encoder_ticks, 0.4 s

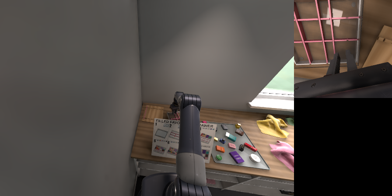R joints 12 73 43 1 63 146, 679 -128 81, 1 1 -100, -36 93 1, 18. Torso joints 589. Base. Camera 27 152 825, 77 -1 -64, -1 -100 0
2185,2879,2538,2059,2768,3712,18,589,0,0,2048

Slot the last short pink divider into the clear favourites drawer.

2120,2868,2552,2076,2753,3378,18,589,0,0,2048
